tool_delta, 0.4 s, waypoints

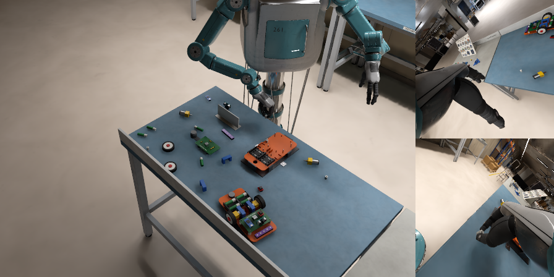R 288 1329 1552, 4 100 -2, 75 -4 -66, 0, tips 15 36 124, 16 58 125, 6 44 69. L 666 1061 1381, 0 100 0, -6 0 100, 96, tips 15 12 123, 21 -106 124, 4 -106 125. Base. Camera 1389, 0 69 72, 100 0 0

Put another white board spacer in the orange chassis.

R446575473499498532500t501507498i501494497m500500497 L500500500
